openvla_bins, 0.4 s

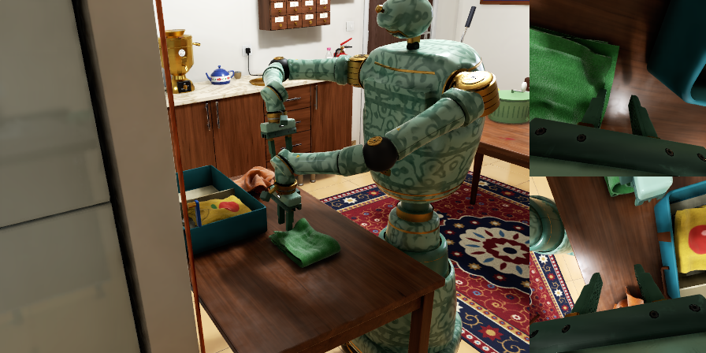R 57 -68 1560, 12 96 25, -89 22 -40, 50. L 65 149 1466, 2 89 46, -49 -39 78, 35. Base. Camera 1520, -5 -92 -38

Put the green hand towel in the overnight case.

128 128 128 128 128 128 116 125 95 117 130 127 130 96 128 128 128
